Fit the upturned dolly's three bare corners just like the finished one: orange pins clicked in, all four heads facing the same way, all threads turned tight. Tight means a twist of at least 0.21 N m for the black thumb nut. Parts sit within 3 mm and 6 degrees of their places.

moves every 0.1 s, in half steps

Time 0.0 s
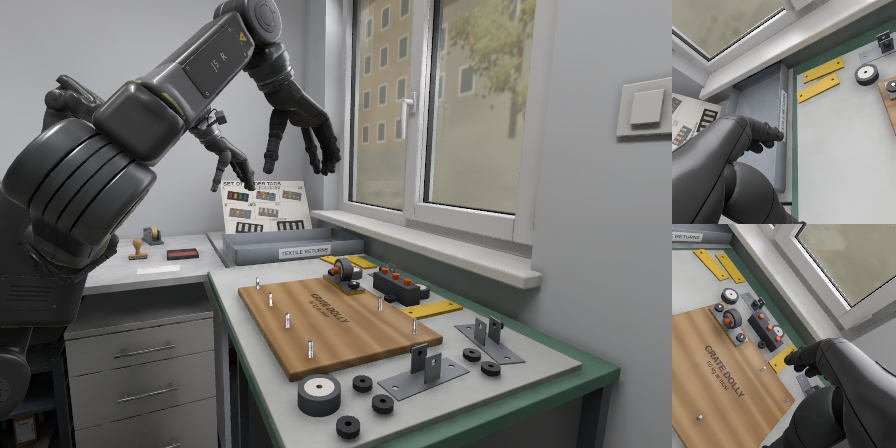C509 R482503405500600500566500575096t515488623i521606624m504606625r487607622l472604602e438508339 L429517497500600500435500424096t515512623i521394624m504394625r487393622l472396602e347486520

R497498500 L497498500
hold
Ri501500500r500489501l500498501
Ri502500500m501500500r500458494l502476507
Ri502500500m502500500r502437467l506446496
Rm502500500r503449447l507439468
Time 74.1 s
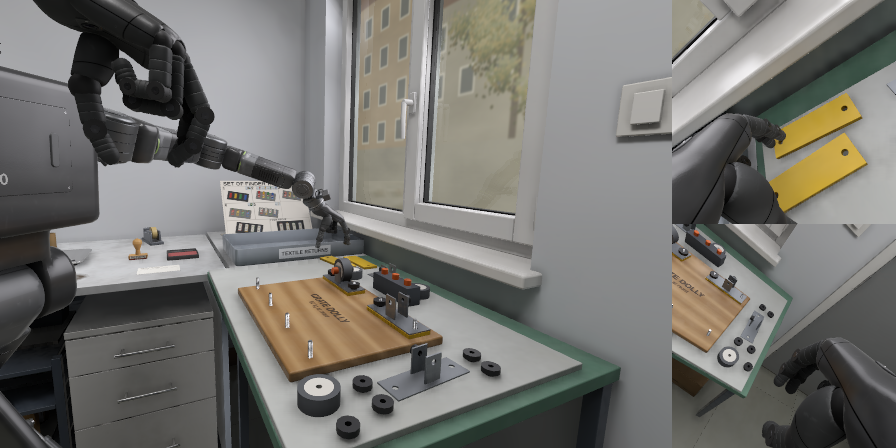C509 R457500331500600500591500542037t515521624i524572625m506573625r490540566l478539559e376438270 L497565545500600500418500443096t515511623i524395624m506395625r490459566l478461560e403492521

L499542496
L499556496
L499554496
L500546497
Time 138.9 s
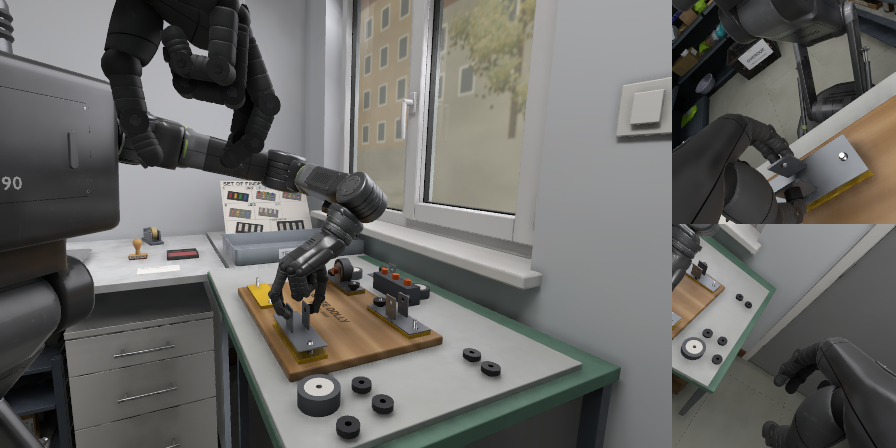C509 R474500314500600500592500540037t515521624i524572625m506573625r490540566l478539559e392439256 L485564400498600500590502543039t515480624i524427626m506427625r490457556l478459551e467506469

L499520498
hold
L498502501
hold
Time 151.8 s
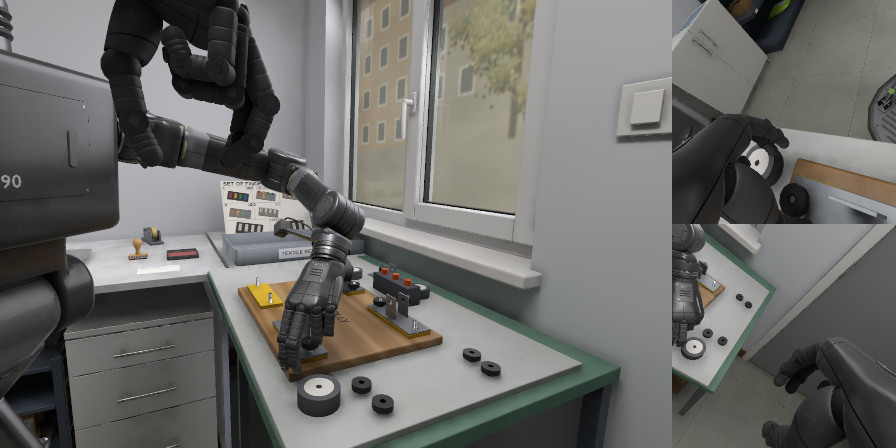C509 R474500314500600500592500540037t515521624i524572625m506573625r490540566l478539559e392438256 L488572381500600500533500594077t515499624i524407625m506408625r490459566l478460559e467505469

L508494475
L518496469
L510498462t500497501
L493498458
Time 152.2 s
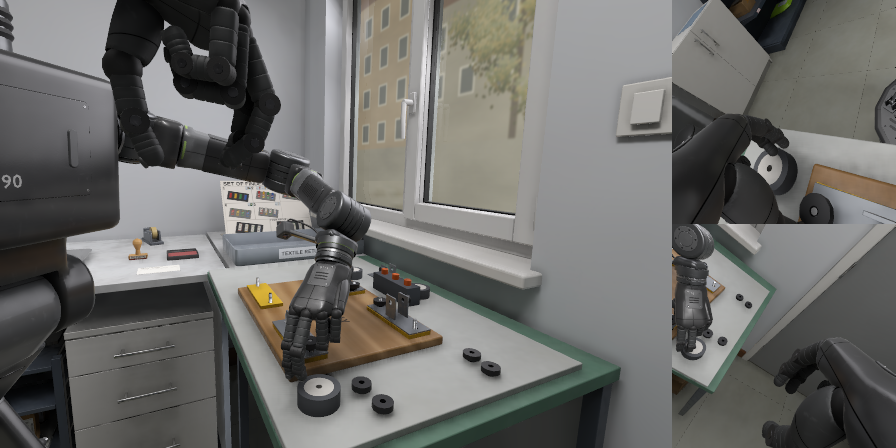C509 R475500315500600500592500540037t515521624i524572625m506573625r490540566l478539559e392438256 L490572374500600500533500594082t513504624i524407625m506408625r490459566l478460559e469506465

L473498468t501494501
L457498484t503492501
L456498507t505493501
L461500528t508496501e486490530
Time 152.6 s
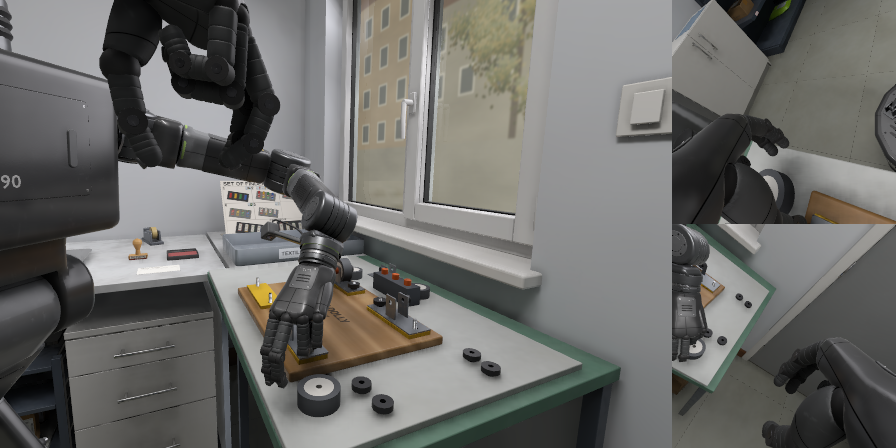C509 R474500314500600500592500540037t515521624i524572625m506573625r490540566l478539559e392438256 L484572372500600500534500594070t511492625i524407625m506408625r490459566l478460559e470506464

L481500543t509502500
L504500544t507506500
L526502536t504509500
L540500521t499511499
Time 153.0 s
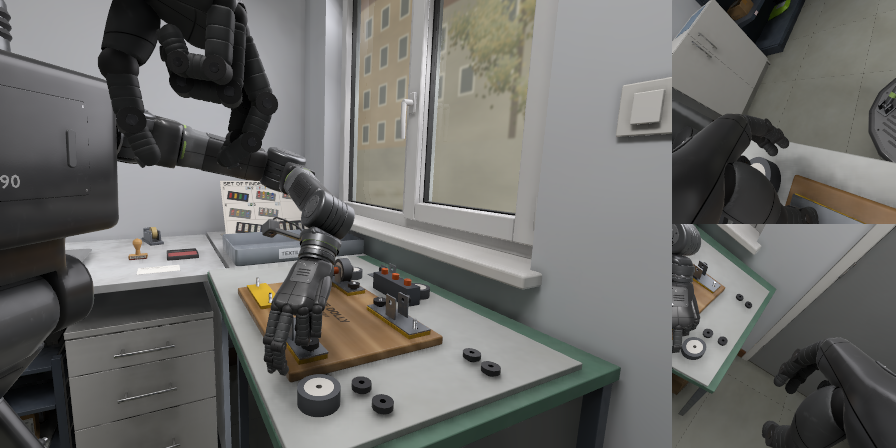C509 R474500314500600500592500540037t515521624i524572625m506573625r490540566l478539559e392438256 L485572379500600500533500594071t524493625i524407625m506408625r490459566l478460559e467505469

L541500496t495510499
L534498476t491507499
L516498463t490502500
L495496457t490497500
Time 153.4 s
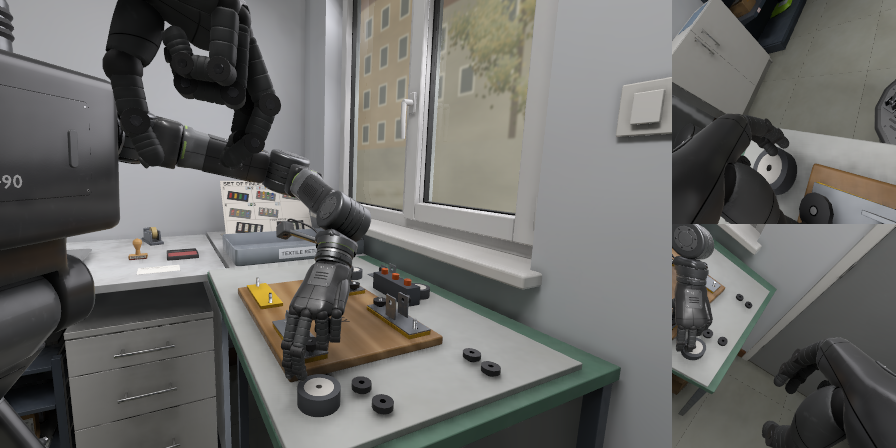C509 R475500315500600500592500540037t515521624i524572625m506573625r490540566l478539559e392438256 L490572375500600500533500594084t515507623i524407625m506408625r490459566l478460559e469506465

L471498467t494494500
L459498483t499493501e501492502
L456498507t503494501
L463498527t508495501
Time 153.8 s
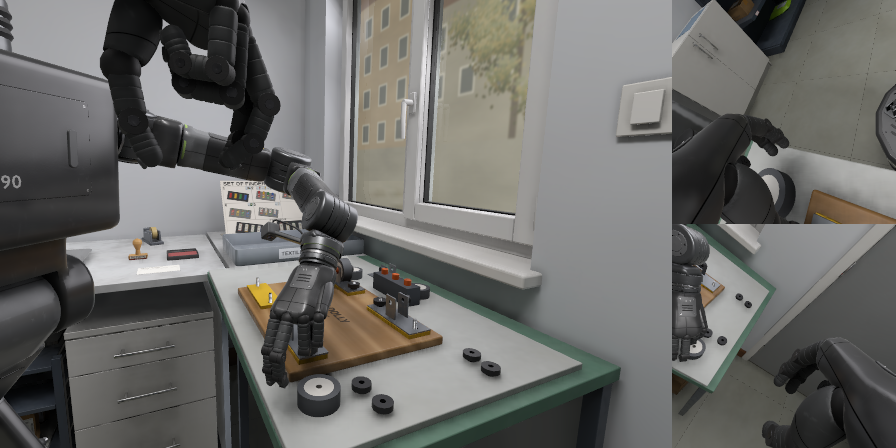C509 R475500314500600500592500540037t515521624i524572625m506573625r490540566l478539559e392438256 L484572372501600500534500594072t504494623i524407625m506408625r490459566l478460559e470505464

L481500543t512500501
L501502547t513506501
L524502540t509512500
L541502526t503516499
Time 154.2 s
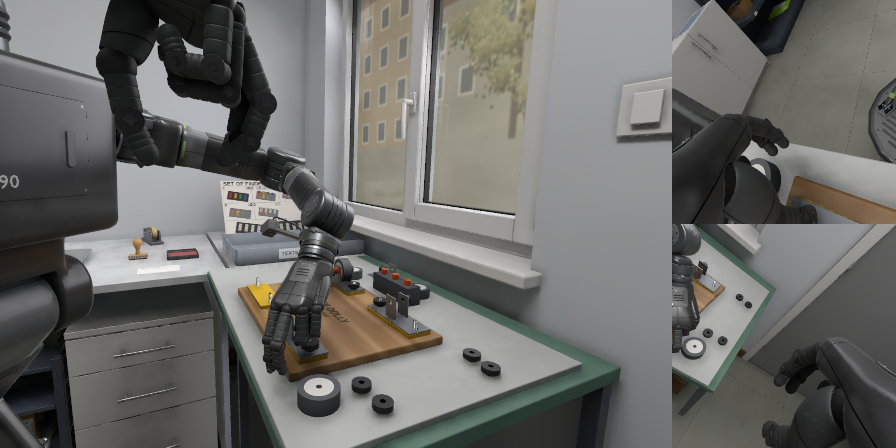C509 R474500314500600500592500540037t515521624i524572625m506573625r490540566l478539559e392438256 L485572379500600500533500594070t523492625i524407625m506408625r490459566l478460559e467505469

L543500497500498500500t497514499
L534500476t493510499
L516498463t492504500
L496498459t491499500
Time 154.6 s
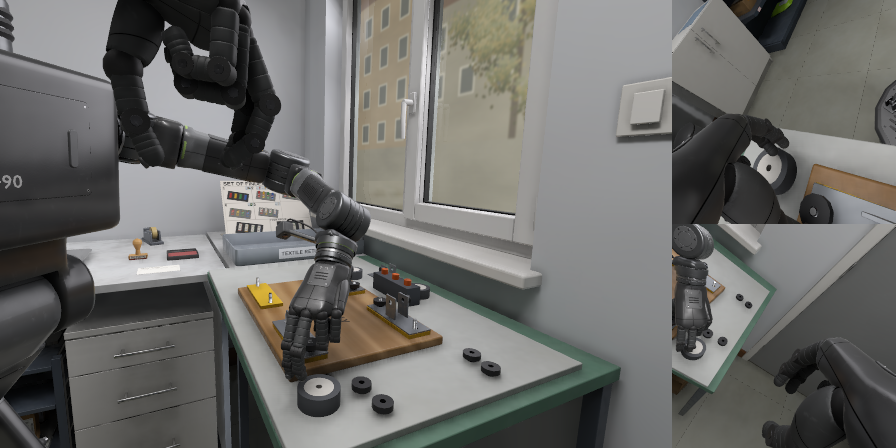C509 R475500315500600500592500540037t515521624i524572625m506573625r490540566l478539559e392438256 L490572375500600500533500595087t517509623i524407625m506408625r490459566l478460559e469506465

L474496467t493494500e510494484
L457496481t497491501
L454498505t503492501
L460500527t508494502
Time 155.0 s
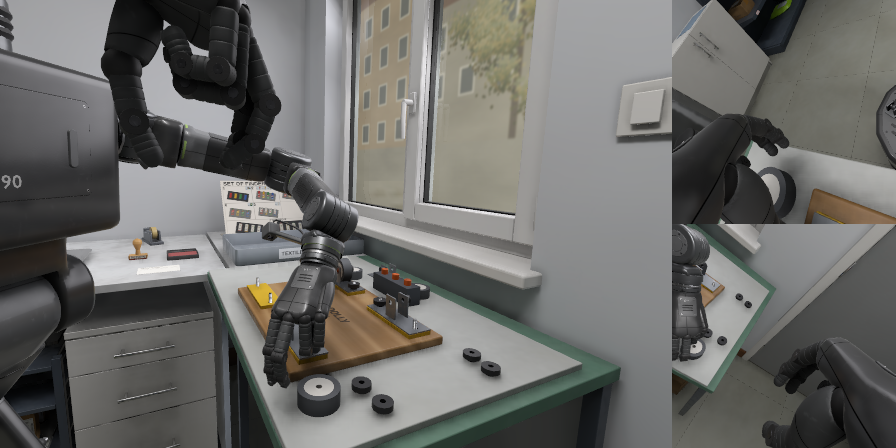C509 R475500314500600500592500540037t515521624i524572625m506573625r490540566l478539559e392438256 L485572372501600499534500594074t501496623i524407625m506408625r490459566l478460559e470505464

L477500541t515497502
L498502549t518505502
L522504541t514511500
L539504530t508518499
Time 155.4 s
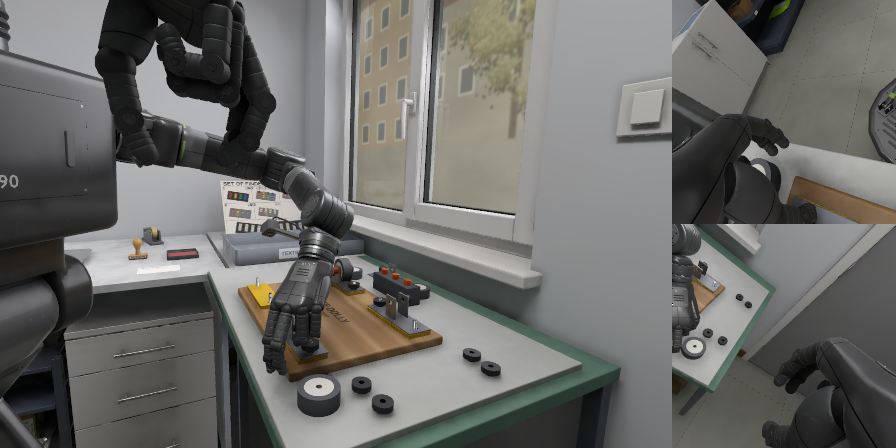C509 R474500314501600500592500540037t515521624i524572625m506573625r490540566l478539559e392438256 L485572379500600500533500594069t524491625i524407625m506408625r490459566l478460559e467505469

L534500518t499515499
L519500516t495511499
Lt493503500
Lt494497500
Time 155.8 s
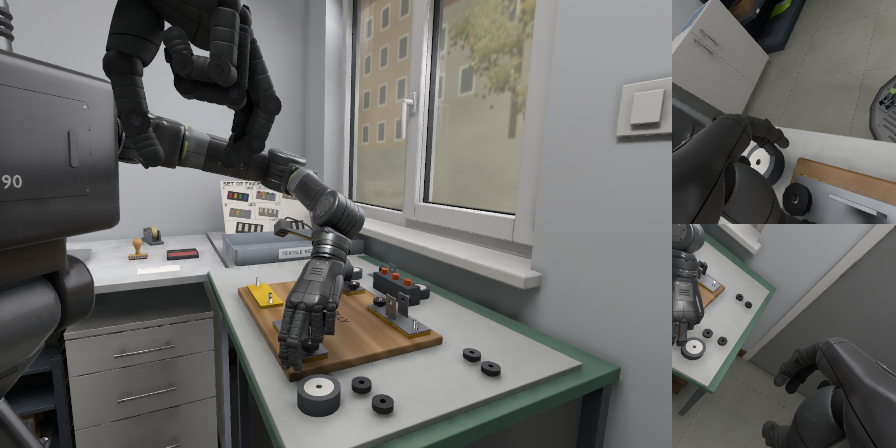C509 R475500314500600500592500540037t515521624i524572625m506573625r490540566l478539559e392438256 L488572381500600500533500594081t519504624i524407625m506408625r490459566l478460559e466505470

L498496501t495495500
hold
hold
L496498495
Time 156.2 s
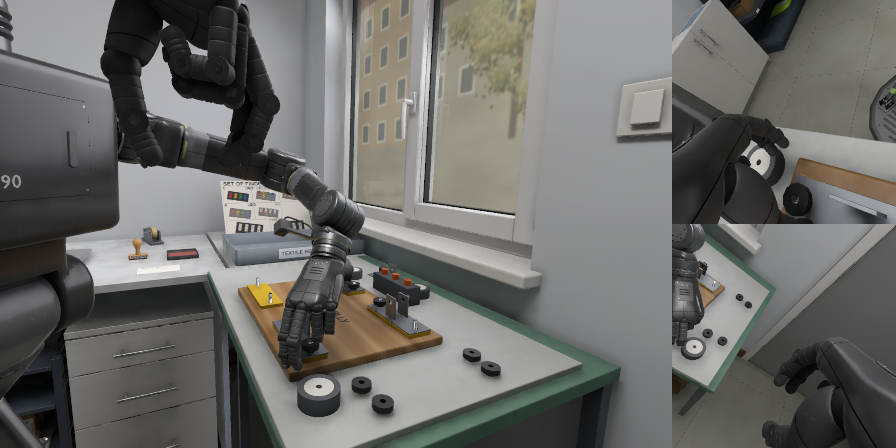C509 R474500314500600500592500540037t515521624i524572625m506573625r490540566l478539559e392438256 L488572381500600500533500594077t515499624i524407625m506408625r490459566l478460559e466505470

L497498487
L507498478e514498480
L519498470e519498470
L511498461t498497501e520502465
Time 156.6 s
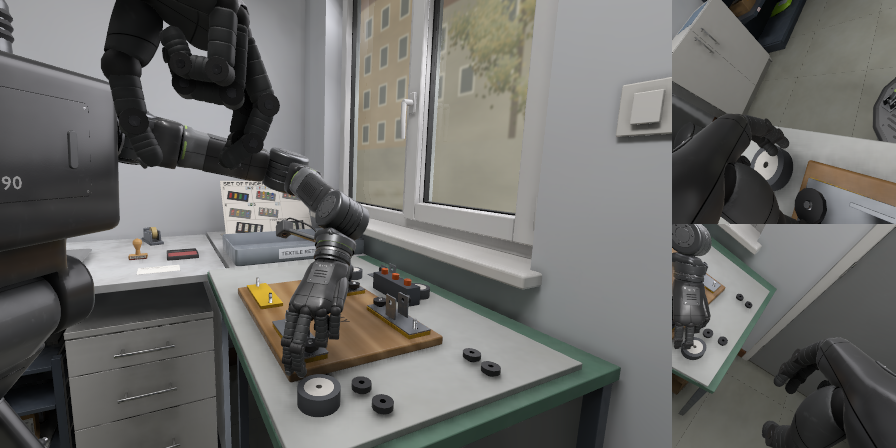C509 R474500315500600500592500540037t515521624i524572625m506573625r490540566l478539559e392439256 L491572377500600500533500595080t516502624i524407625m506408625r490459566l478460559e469505467

L492498457t498496501e515502471
L471498467t499494501e508500485
L457498484e500498500
L454498505t505493501
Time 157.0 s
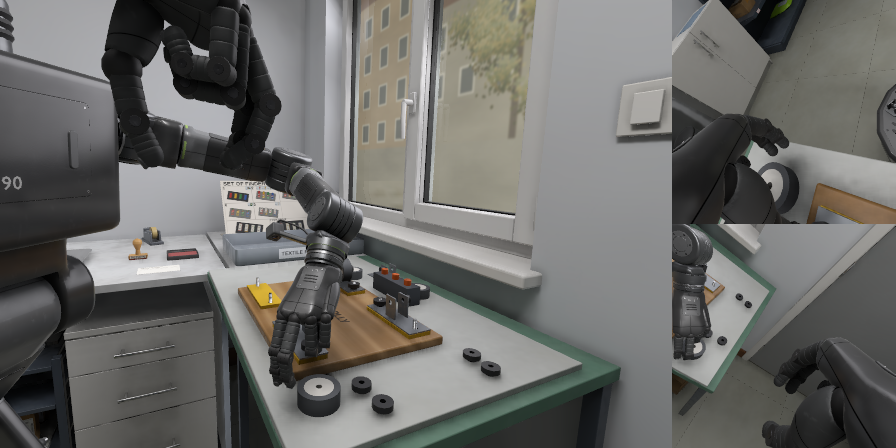C509 R475500314500600500592500540037t515521624i524572625m506573625r490540566l478539559e392439256 L486572371501600500534500594075t505497624i524407625m506407625r490459566l478460559e471505463

L460498527t510495501
L478500542t513500501
L501502547t511506500
L524502537t506511500
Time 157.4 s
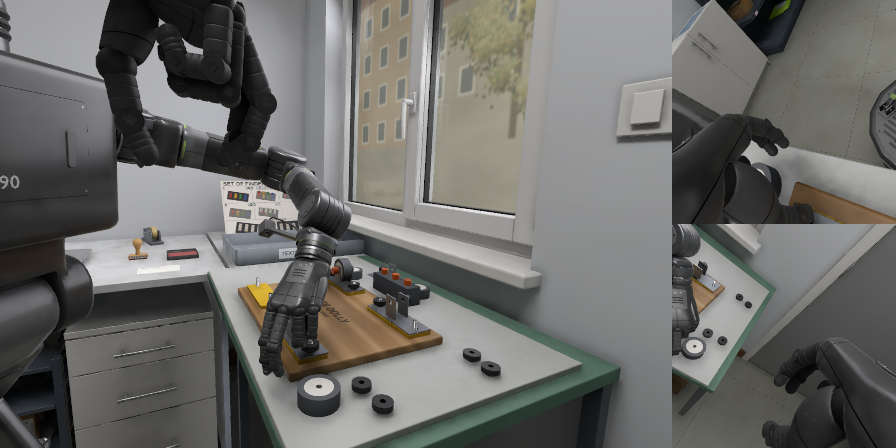C509 R474500314500600500592500540037t515521624i524572625m506573625r490540566l478539559e392438256 L483572378500600500533500594067t521489625i524407625m506408625r490459566l478460559e467505469

L537502524t501513499
L531500515t497512499
L517498514t493509499
Lt494503500
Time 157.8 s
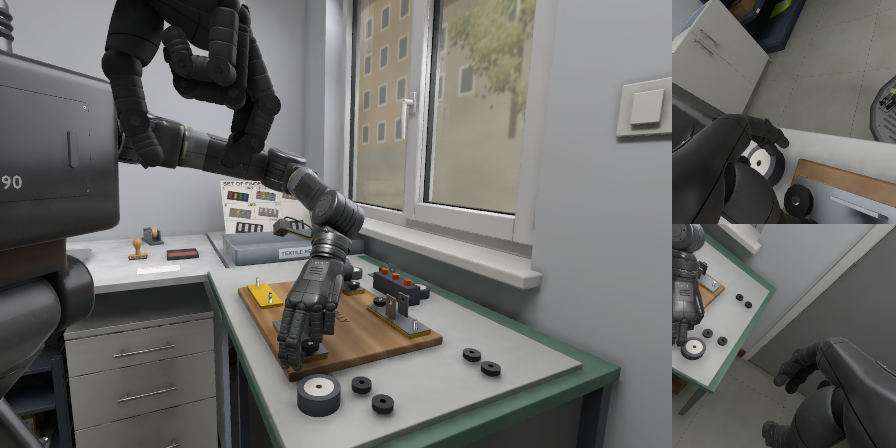C509 R475500314500600500592500540037t515521624i524572625m506573625r490540566l478539559e392438256 L489572381500600500533500594080t519503624i524407625m506408625r490459566l478460559e467505470

Lt495498500
L498498501t497496500
hold
Lt500496500i500503500m500503500
L500500506t500492500i500509500m500509500
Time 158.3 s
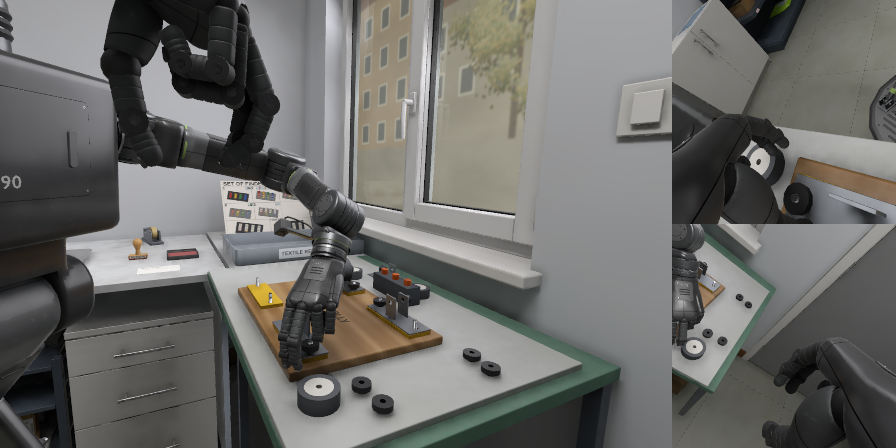C509 R474500314500600500592500540037t515521624i524572625m506573625r490540566l478539559e392438256 L489572381500600500533500594076t515499624i524408625m506408625r490459566l478460559e467505470

L502500511t500487500i500512500m500512500
L504500517t500487500i500512500m500512500
L504500517t500488500i500512500m500512500
L503502516t500499500i499501500m500501500
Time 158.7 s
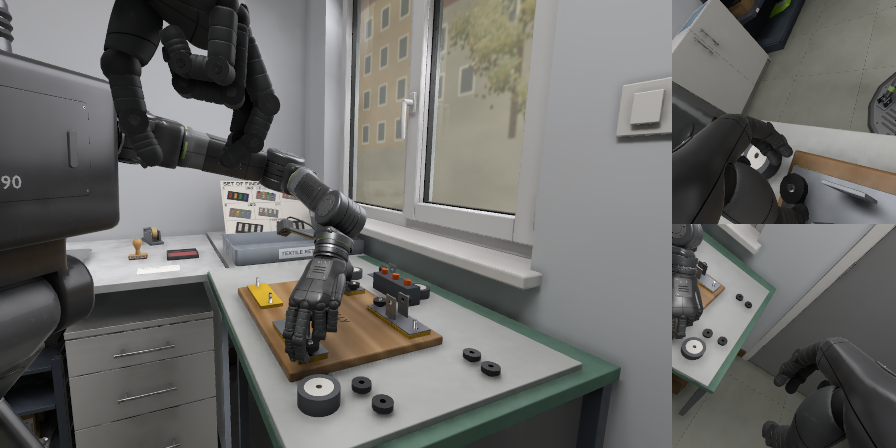C509 R474500314500600500592500540037t515521624i524572625m506573625r490540566l478539559e392438256 L490572384500600500533500594047t515484624i524423625m506423625r490459566l478460559e465505472

L503500513500496500500t500493500i499503500m500503500r500500498l501500499
L502500509500468500500t500499500i500503500m501503500r500501500l501501501e489488520
L501498504500436500500t500496500e482476531
L498498501500426500500t500498500i500502500m500501500l500500501
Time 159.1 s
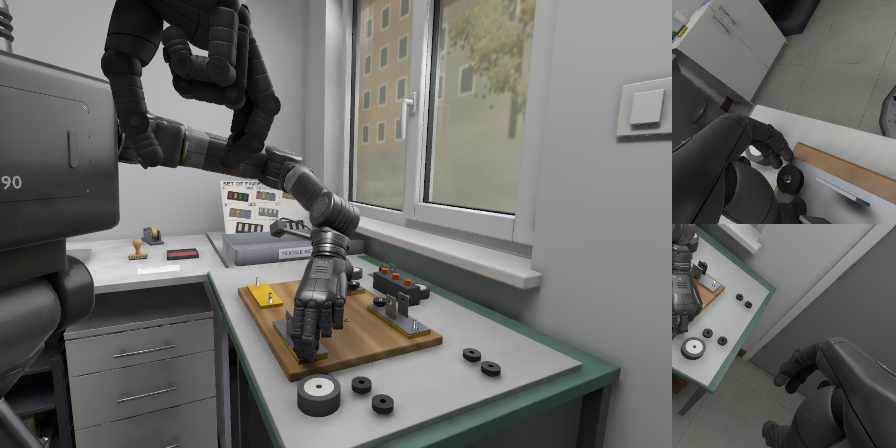C509 R475500314500600500592500540037t515521624i524572625m506573625r490540566l478539559e392438256 L490573386500600501511499599039t515481624i524427625m507427625r490460566l479461560e463503476

L497498500500428500500t501491499i499504499m500503499r500499498l500499498e479494528
L497498500500430500500t501484497i499507498m499507498r500500497l500500497
L497498500500430500500t500499500i500501500m500501500r500499500l500500501
L500496500499428498500t499506501i501497501m500498501r500500502l500500502
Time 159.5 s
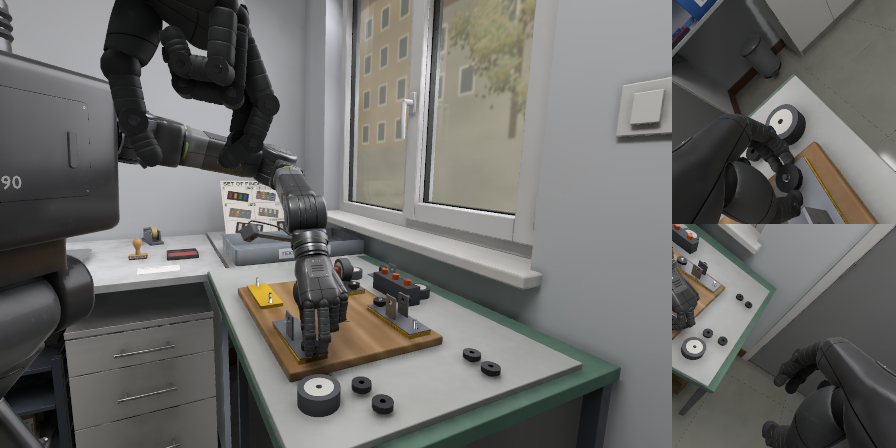C509 R474500315500600500592500540037t515521624i524572625m506573625r490540566l478539559e392438256 L490573386499600501462499593026t515473623i523432624m506431624r490460564l479461558e460503480

L502498499499422498500t500508501
L503498500500418500500t500504501
L502498499500416500500
L500498500500416500500
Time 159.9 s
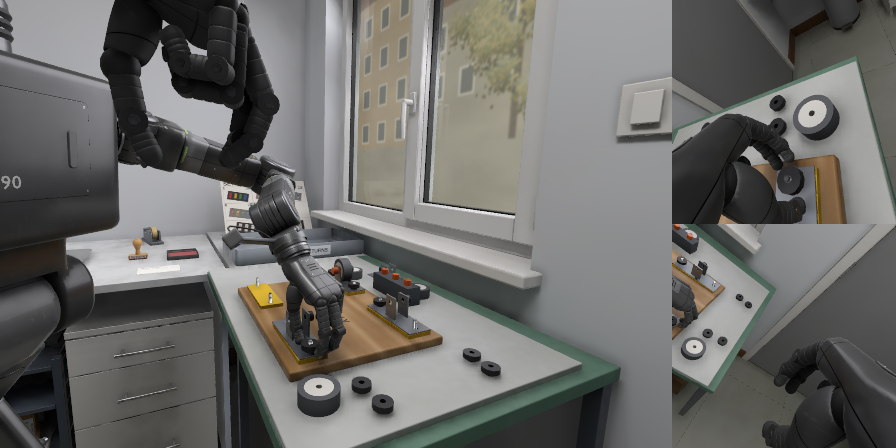C509 R474500314500600500592500540037t515521624i524572625m506573625r490540566l478539559e392438256 L490573386499600500418500557037t515479625i524428625m506428625r490460566l479461560e459511478

L500498500502416499500e524540448
L500498500502414499500
L500500500502414499500
L498500501501426502500e522536434
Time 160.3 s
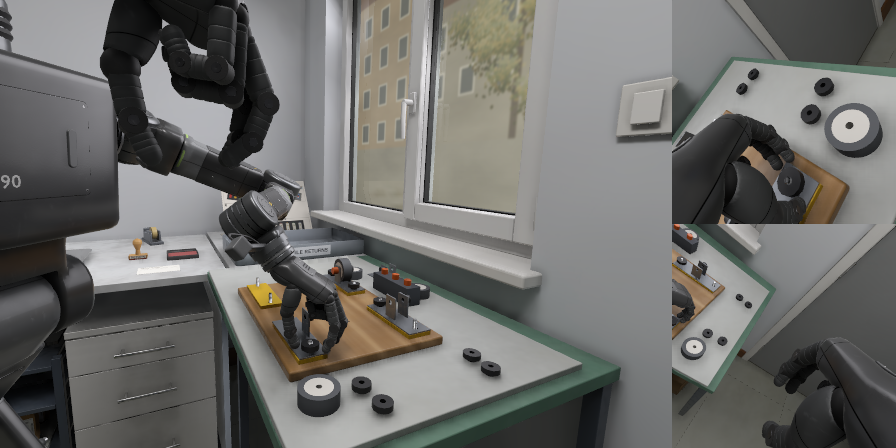C509 R474500314500600500592500540037t515521624i524572625m506573625r490540566l478539559e392438256 L491573386500600499400500501037t515479625i524428625m506428625r490460566l479461560e463520466

L498500501501456502500
L498500501503484500500
hold
hold
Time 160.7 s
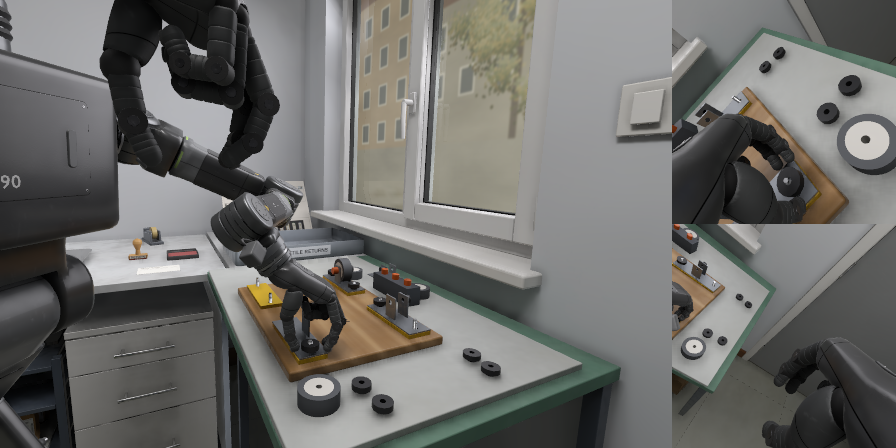C509 R474500314500600500592500540037t515521624i524572625m506573625r490540566l478539559e392438256 L490573386500600500402500481037t515479625i524428625m506428625r490460566l479461560e465523461

L498498501
Lt500497500i500501500m500501500
Lt500491500i500507500m500506500
Lt500488500i500512500m500511500
Lt501493498i499503499m500502499r500500499l500500499
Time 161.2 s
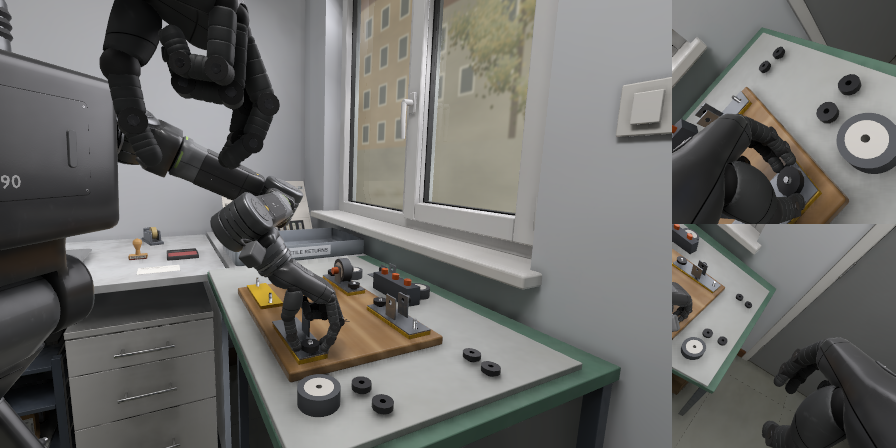C509 R474500314500600500592500540037t515521624i524572625m506573625r490540566l478539559e392438256 L490573386500600500402500481026t515475625i524434626m506433625r490460566l479461560e465523461

Lt502483495i499504498m500504498r500500497l500500498
Lt503471488i498509496m499508495l501500497
L501496502500500500500t504466486i498514495m499512495r500500497
L504496502500526500500t504468486r500500497l501500497
